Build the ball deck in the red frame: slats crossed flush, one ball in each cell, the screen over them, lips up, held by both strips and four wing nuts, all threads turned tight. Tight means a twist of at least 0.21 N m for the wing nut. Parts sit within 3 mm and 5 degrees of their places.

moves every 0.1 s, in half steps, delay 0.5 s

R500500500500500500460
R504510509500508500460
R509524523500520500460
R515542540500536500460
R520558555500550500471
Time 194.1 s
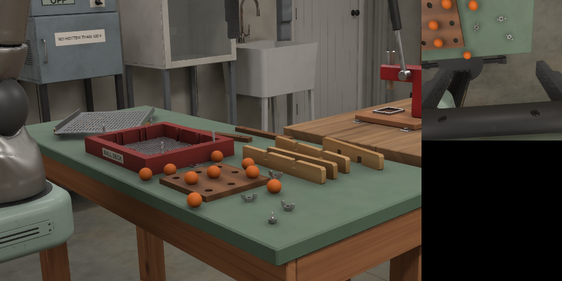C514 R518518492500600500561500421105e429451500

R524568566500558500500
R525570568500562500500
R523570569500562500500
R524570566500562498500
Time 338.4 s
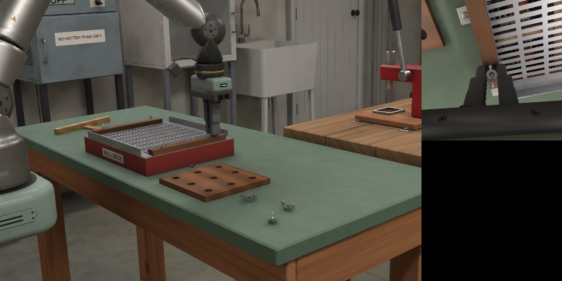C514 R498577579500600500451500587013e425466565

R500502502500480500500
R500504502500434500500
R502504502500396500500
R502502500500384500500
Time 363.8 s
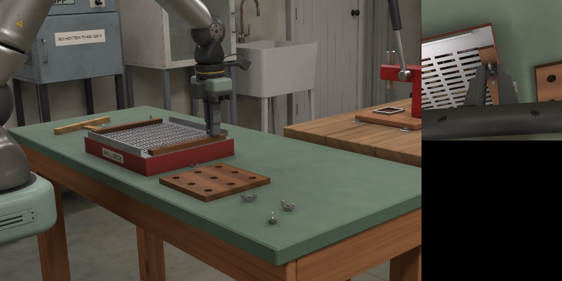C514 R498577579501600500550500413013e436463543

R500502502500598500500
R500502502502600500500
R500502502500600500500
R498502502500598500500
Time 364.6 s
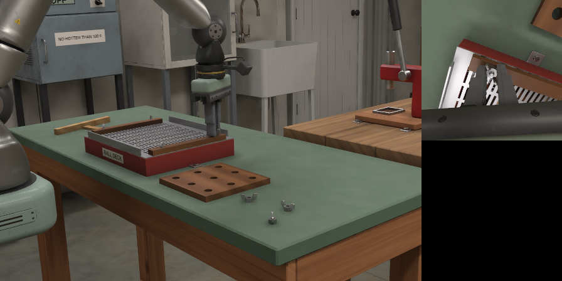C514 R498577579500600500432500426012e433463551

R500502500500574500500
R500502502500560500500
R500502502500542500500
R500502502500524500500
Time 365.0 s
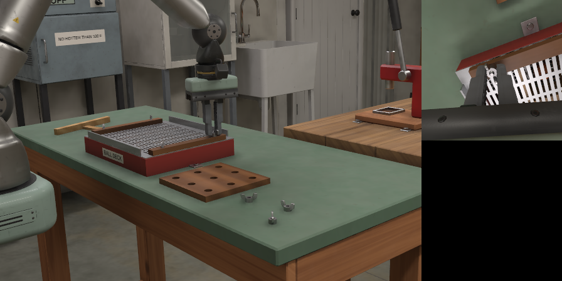C514 R498577579500600500401500488012e430464556

R500502500500514500500
R500502500500510500500
R500500500500498500500
hold
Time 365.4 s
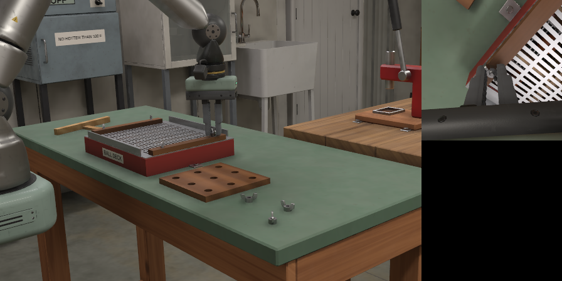C514 R498577579500600500403500523013e428465559

hold
hold
hold
R500500500500500500524
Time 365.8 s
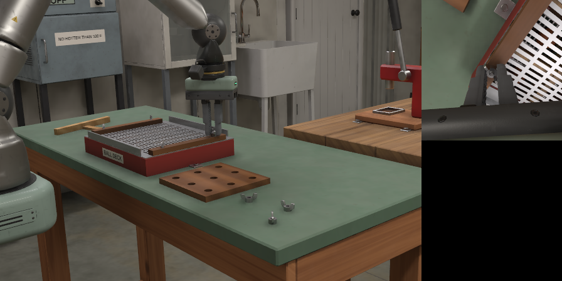C514 R498577579500600500403500526013e428465560

hold
hold
hold
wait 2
R501480496500498500500
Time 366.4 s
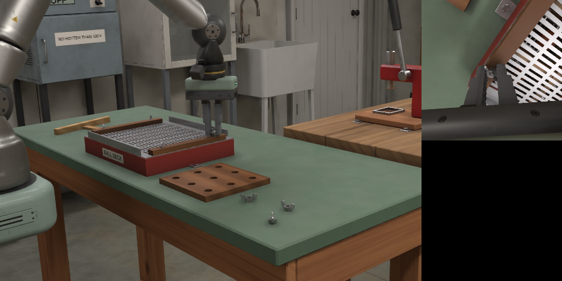C514 R498577579500600500403500525033e428465560

R503462485500490500494
R509466453500466500500
R516480421500444500500
R521490404500434500500
R520496400500430500500
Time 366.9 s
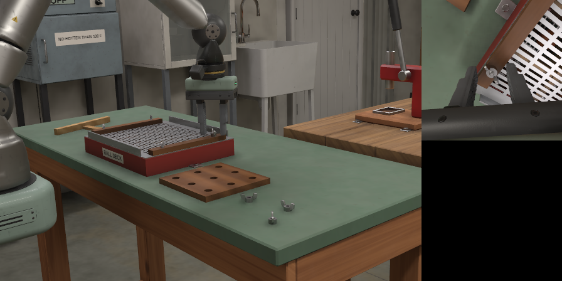C514 R498576578500600500403500525036e428464559

R520500402500430500500
R520500400500430500500
R520500400500428500500
R520500400500428500500
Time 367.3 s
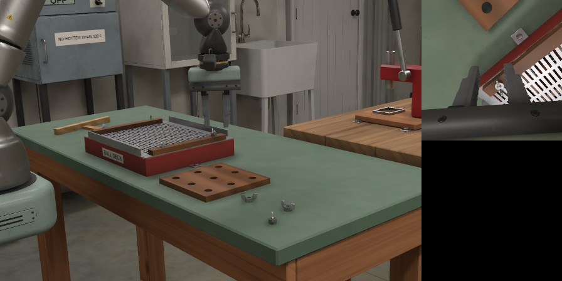C514 R502570561500600500402500482030e428460549

R520500402498428500500
R520500402498430500500
R520502402500430500500
R520506402500430500500
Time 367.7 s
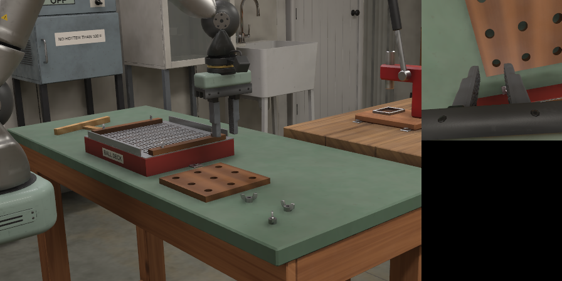C514 R506570541500600500421500439030e432459538

R517522408500434500500
R514538423500444500500
R510544453500466500500
R504542481
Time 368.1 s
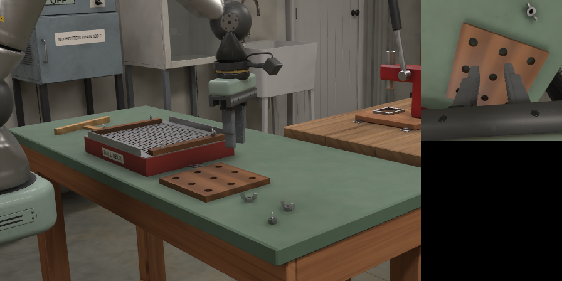C514 R510571520500600500463500407030e436460528

R500526498498498498500
hold
R500498500500500500500
hold
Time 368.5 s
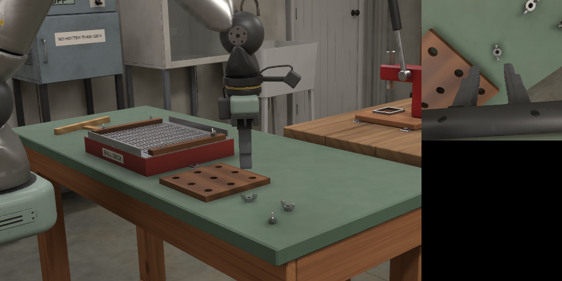C514 R513578503500600501502501400030e443464519

R500500500
R498504502
R502522502
R506540501
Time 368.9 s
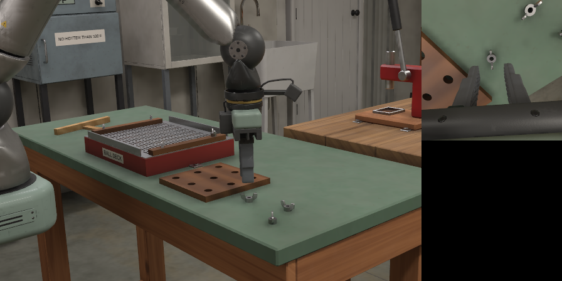C514 R513581503500600500504500400030e445465519

R506546499
R502538500
R500524500
R498512500
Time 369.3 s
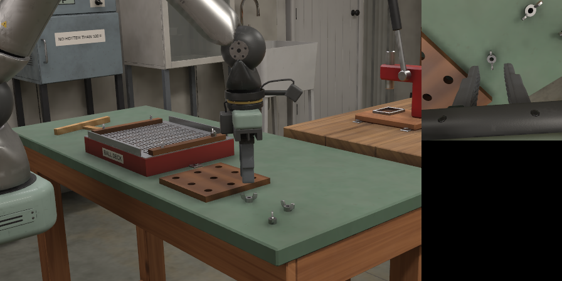C514 R513583503500600500503500400030e446465519

hold
hold
R502498500500500500470
hold
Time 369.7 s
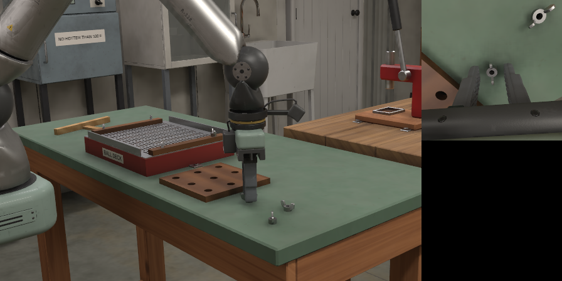C514 R514591503500600500503500400030e451469519

R500500500
hold
hold
hold
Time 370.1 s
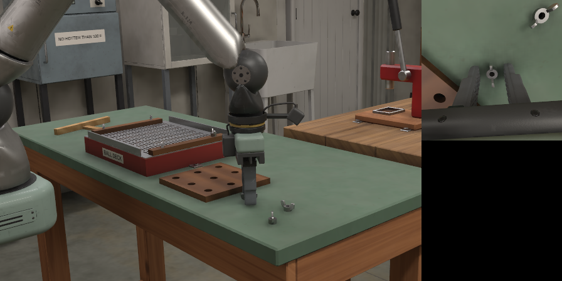C514 R514591503500600500503500400022e451469519

R500476500
R498448502500496500500
R492422510500486500500
R484410520500472500500
R471418537500450500500
R459438549500434500500
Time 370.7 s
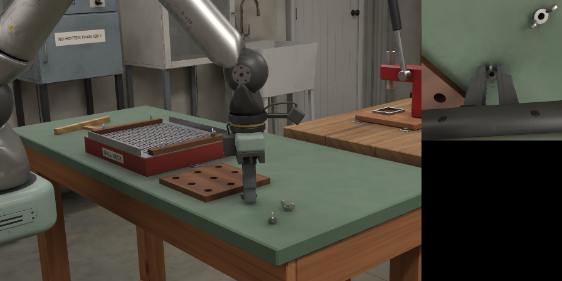C514 R514591503500600500503500400013e450468519

R456464554500426502500
R455482557500424502500
R457494556500424500500
R455498557500424500500
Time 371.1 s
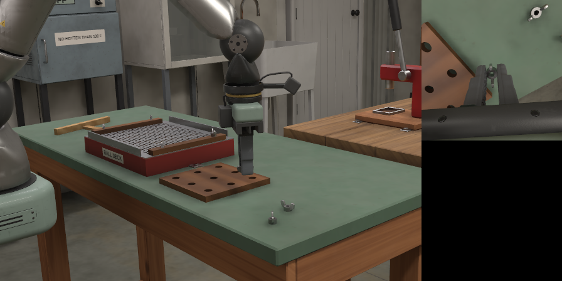C514 R511573506501600500519500402013e438460520

R455500557500422500500
R457502556500422500500
R456500554500424500500
R456500554500424502500
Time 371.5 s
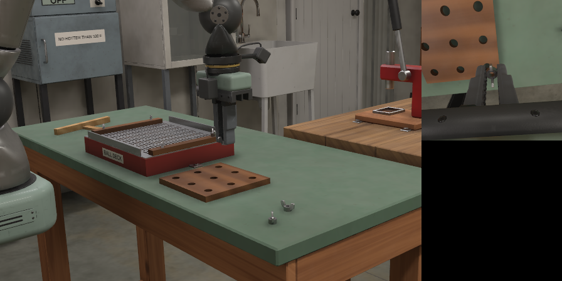C514 R502566518500600500569500428013e427455521

R457500556500424502500
R455502557500424500500
R455500557500424500500
R455500557500424500500
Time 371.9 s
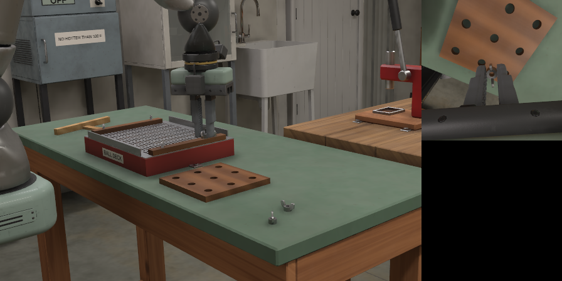C514 R492566531500600500598500479013e420452522

R456500554500424500500
R458500552500428502500
R466500542500442502500
R478500529502460500500
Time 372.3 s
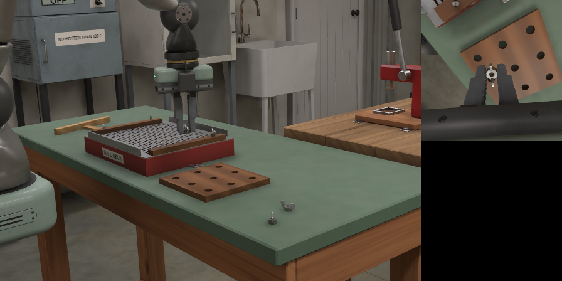C514 R482567543500600500593500537013e414451524

R489500515502480500500
R497500505
hold
R500500500500500500500
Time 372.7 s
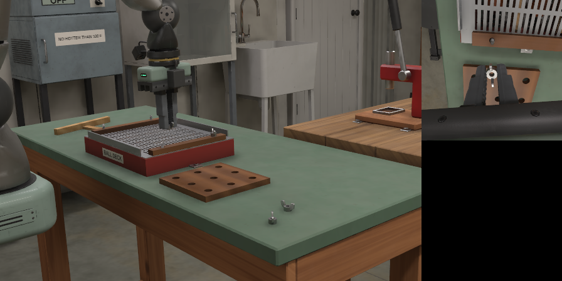C514 R472566556500600499556501583013e410450525

hold
R500504500
R498510500
R498512500
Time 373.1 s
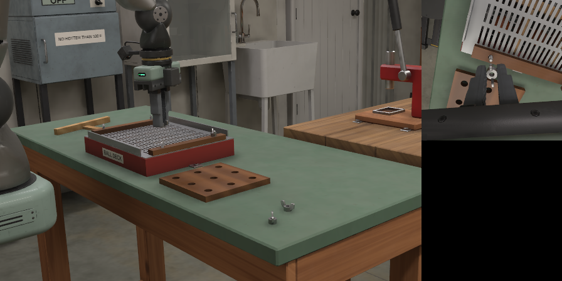C514 R471566558500600500548500587013e409450525

R498512500
R498510500
R500510500
R500512500
R500512500
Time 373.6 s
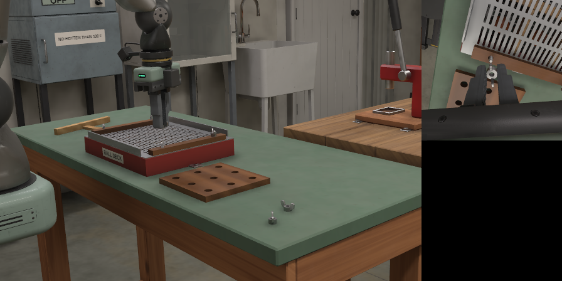C514 R470568558500600500548500588013e410450526

R500512498
R500512498
R500510500
R500510500
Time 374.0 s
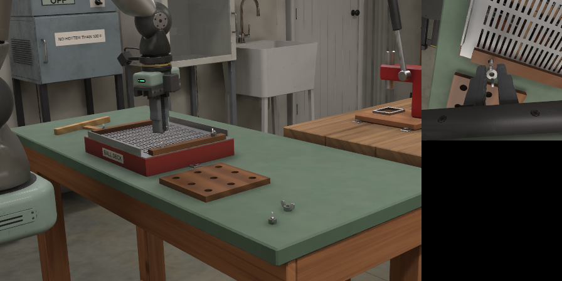C514 R470570558500600500548500588013e412450526

R500512500
R500512500
R500510500
R500510500
